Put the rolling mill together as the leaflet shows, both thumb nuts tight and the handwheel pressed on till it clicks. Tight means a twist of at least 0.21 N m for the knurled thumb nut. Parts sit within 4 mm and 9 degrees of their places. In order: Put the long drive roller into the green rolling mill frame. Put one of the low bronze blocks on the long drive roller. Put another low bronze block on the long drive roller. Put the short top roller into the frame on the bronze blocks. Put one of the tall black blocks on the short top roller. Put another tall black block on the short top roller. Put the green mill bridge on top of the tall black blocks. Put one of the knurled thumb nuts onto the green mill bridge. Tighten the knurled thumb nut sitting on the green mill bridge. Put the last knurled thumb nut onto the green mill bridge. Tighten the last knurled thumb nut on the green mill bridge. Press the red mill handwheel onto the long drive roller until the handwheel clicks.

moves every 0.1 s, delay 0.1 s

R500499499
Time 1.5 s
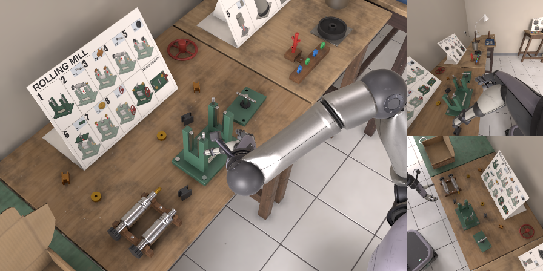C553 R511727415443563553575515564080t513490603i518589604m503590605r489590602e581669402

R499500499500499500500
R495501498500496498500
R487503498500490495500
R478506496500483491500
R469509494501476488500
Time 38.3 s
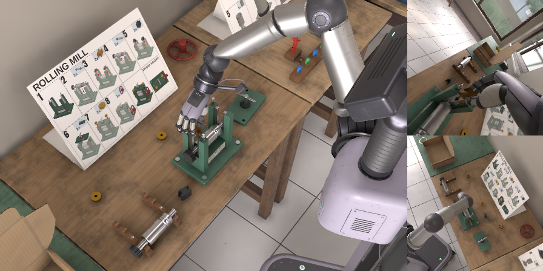C553 R495761452500600500438500422015t512528606i518556607m503556607r489570602e565672460

hold
hold
R500499498
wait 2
R501502499
R502506500
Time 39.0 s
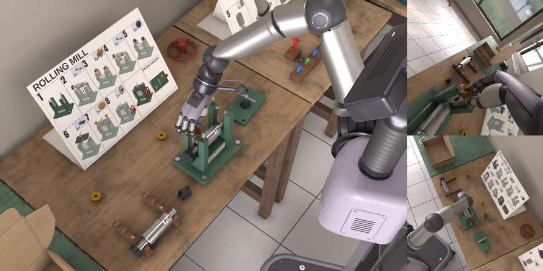C553 R495761451500600500438500422015t512528606i518556607m503556607r489570602e564672460

R502509500
R501510499
R500513499
R500516498
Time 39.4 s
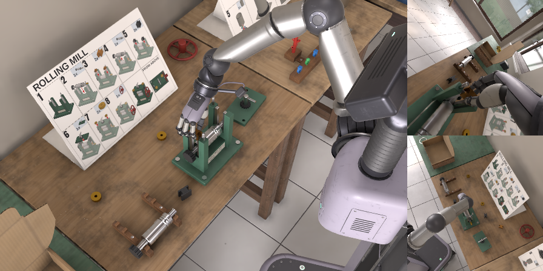C553 R495765452500600500438500422015t512528606i518556607m503556607r489570602e563673462

R500522499
R501526499
R501527499500500501500
R500524499
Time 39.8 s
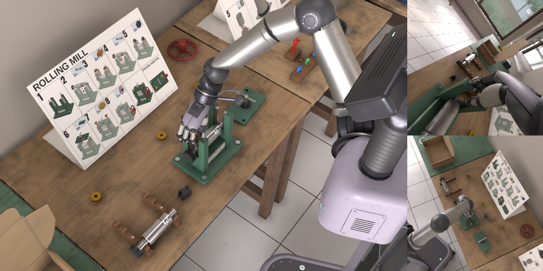C553 R495773452500600500438500422015t512528606i518556607m503556607r489570602e561677465

R500518499
R500512499
R501506499
hold
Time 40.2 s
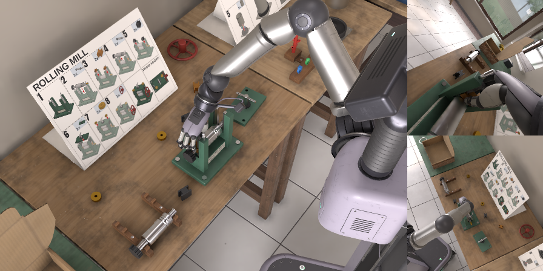C553 R495780452499600500438500422015t512528606i518556607m503556607r489570602e558682469

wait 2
R500500499
Rt501492500i500507500m500507500
Rt504488500
Rt507487500i500507500
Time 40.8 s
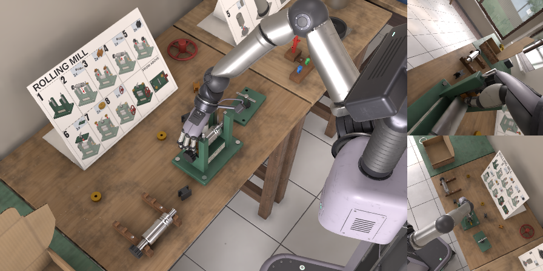C553 R495780452499600500438500422017t512528606i518558607m503558607r489570602e558682470

Rt508484499i500505500m500505500
Rt505481498i500501500
Rt498481497i500499500m499505501
Rt494495500
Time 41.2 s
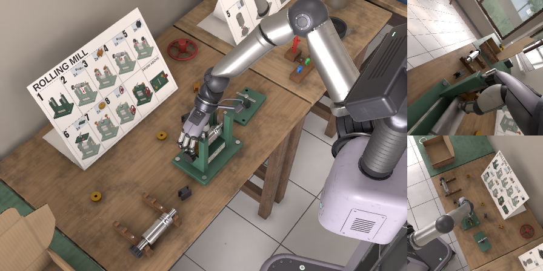C553 R495780452499600500438500422041t520510605i518565607m503563606r489570602e558682470

Rt493504501m499503502
Rt496508501m499502502
hold
Rm501500501
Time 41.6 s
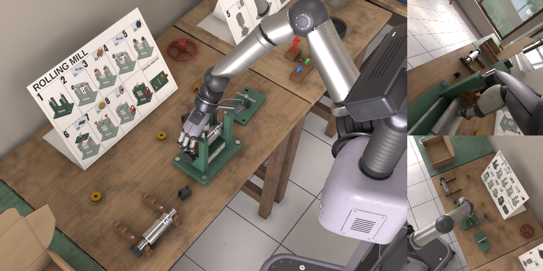C553 R495780452499600500438500422045t513506605i518563607m502564608r489570602e558682470

Rm502499500
hold
Rm502498499
Rm501498498
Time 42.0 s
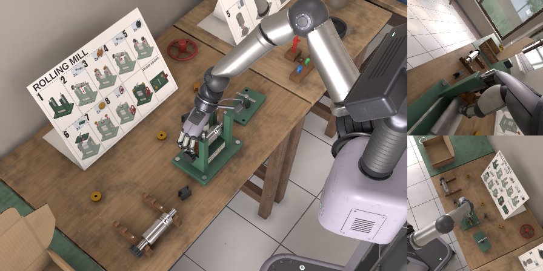C553 R495780452499600500437499422042t513509605i518563607m503564608r489570602e558682470

Rm500498498
Rm498499499
Rt500503500i500501500m499502500
Rt500505500i500501499m500503500
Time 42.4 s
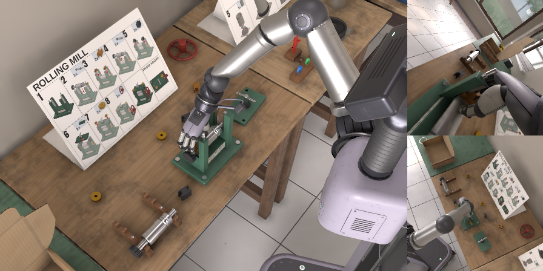C553 R495780452499600500438500422041t513509605i518563607m503561606r489570602e558682470

Rt500505500i499502499m501503500
R500492499t500504499i499500498m501501499r500495500
R500480499i499499499r500494500
R500465499i500499500e510479482
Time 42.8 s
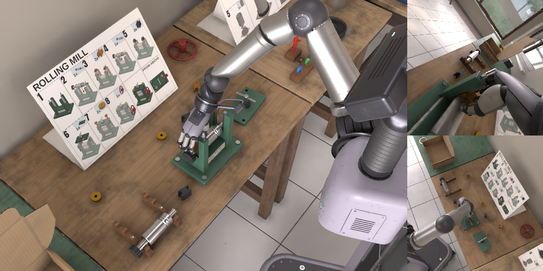C553 R495780452499600500437500422038t513514605i518565606m503564606r489569602e558682469

R501451498
R499447503500502501500
R496451512501506504500
R489469528502510509500
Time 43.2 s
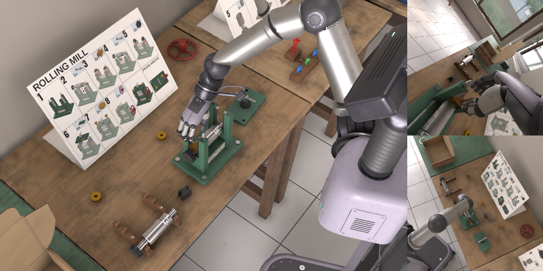C553 R495762452498600500436499423036t513515604i518564605m504564605r489564602e566672462

R482494544503514514500
R477514557505516517500
R477525563506517518500
R480528565506518516500
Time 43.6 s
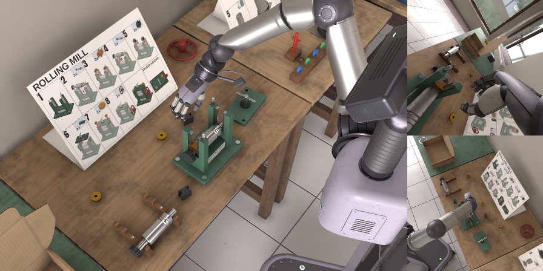C553 R489759465485599504427491432036t513515604i518564606m504564605r489564602e569675469

R487529566505519511500
R494529567503519505500e499533526
R502529568501519499500e492525515
R510528567497518494500e484520507
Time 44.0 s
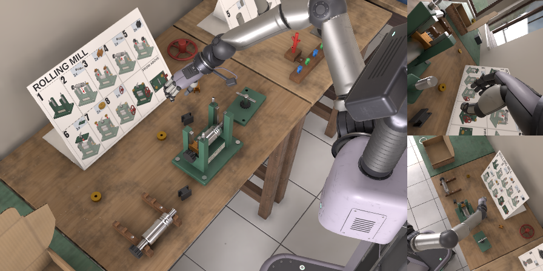C553 R482769489472595514415483449036t513515604i518564606m504564605r489564602e571688482

R518527566493518490500
R523527565489518487500
R525528563487518486500
R522528553488516488500
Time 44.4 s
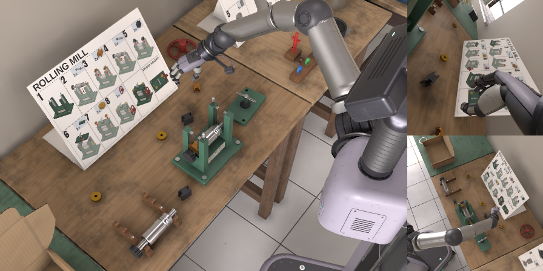C553 R487780514486598512405490471036t513515604i518564606m504564605r489564602e564696484

R517525538491513491500
R511518522495508495500
R505509510
hold
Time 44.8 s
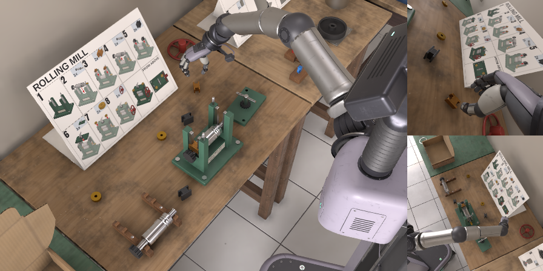C553 R494790530500600500401500488036t513515604i518564606m504564605r489564602e557709486

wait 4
R501499499
hold
R501499499500501500500
hold
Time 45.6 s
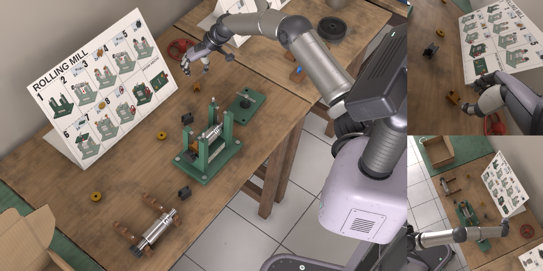C553 R494790530500600500401500488036t513515604i518564606m504564605r489564602e557709486

hold
hold
R501508496
R502517493
R502525492
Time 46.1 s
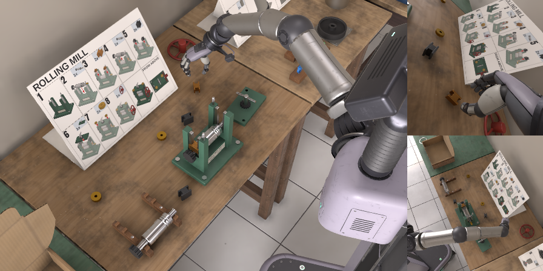C553 R494791530500600500401500489036t513515604i518564606m504564605r489564602e557709486

R502526494
R501525496
R501521498
R500513499
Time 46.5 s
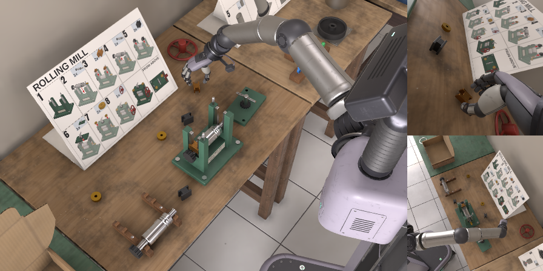C553 R495800528500600500401500489036t513515604i518564606m504564605r489564602e557714487

hold
hold
hold
Rt500506500i500494500m500494500r500506500
Rt498511501i501495501m499495501
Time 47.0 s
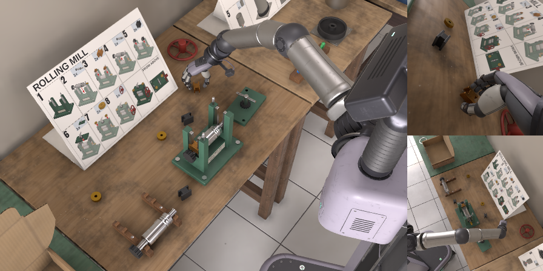C553 R494804528500600500401500489036t513515604i518563606m504563605r489564602e557717488

Rt499511501i501495501m499495501
Rt500511500i501495500m500494500
Rt501510499i500493499m500493499
Rt501509499i499492499m500493499
